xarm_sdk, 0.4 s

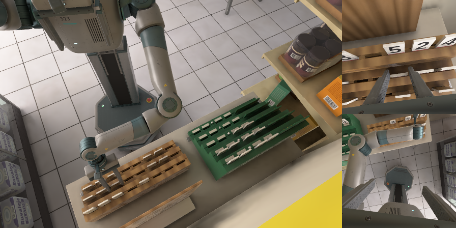R 359 52 643, 0 0 -100, 0 -100 0, 128. L 699 19 118, 41 15 -90, 35 -94 0, 51. Base. Camera 867 236 1150, -42 7 -90, 14 99 1
right.set_servo_cartesian([358.9, 52.1, 642.6, 180.0, 0.1, 0.0])
right.set_gripper_position(850)
left.set_servo_cartesian([699.1, 19.0, 117.8, -179.8, -25.7, 20.3])
left.set_gripper_position(337)
base.move(0.0, 0.0, 0.0)

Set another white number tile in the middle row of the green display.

right.set_servo_cartesian([358.6, 52.0, 642.7, 180.0, 0.1, 0.0])
left.set_servo_cartesian([700.1, 18.4, 115.9, -179.9, -25.7, 20.3])
left.set_gripper_position(231)
base.move(0.0, -0.1, 0.0)
